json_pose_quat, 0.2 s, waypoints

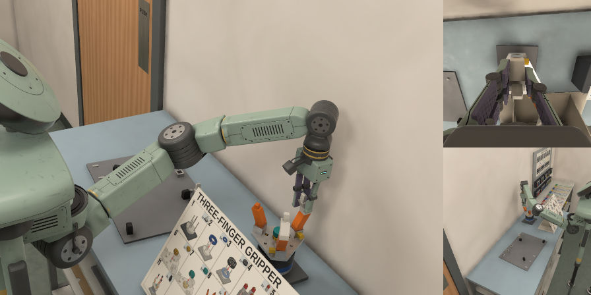R 799 -179 213, 0 0 -100, -7 -100 0, 21. Base. Camera -15 -936 1014, 49 70 -52, 84 -53 9
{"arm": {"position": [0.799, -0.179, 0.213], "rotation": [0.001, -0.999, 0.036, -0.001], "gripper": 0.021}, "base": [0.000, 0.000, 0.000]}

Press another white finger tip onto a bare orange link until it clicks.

{"arm": {"position": [0.799, -0.179, 0.215], "rotation": [0.000, -0.999, 0.036, -0.003], "gripper": 0.010}, "base": [0.000, 0.000, 0.001]}
